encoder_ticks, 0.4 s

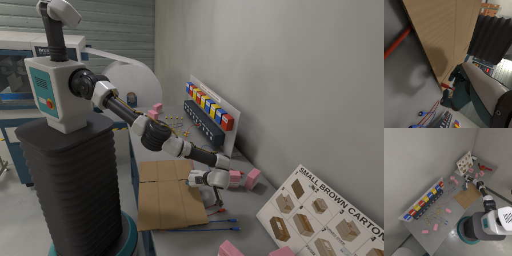R joints -11 70 38 132 -99 152, 211 -611 44, 79 32 -53, -51 82 -26, 14, tips 18 26 106, 17 67 108, 6 43 74, -10 40 66, -22 39 59. Torso joints 435. Base. Camera -544 -929 764, 79 40 -47, 49 -87 9
1928,2841,2478,3546,926,3772,14,18,26,106,17,67,108,6,43,74,-10,40,66,-22,39,59,435,0,0,2048

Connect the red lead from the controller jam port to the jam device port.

1932,2834,2475,3554,933,3778,14,17,26,107,17,67,108,6,43,73,-10,40,66,-21,39,59,435,0,0,2048
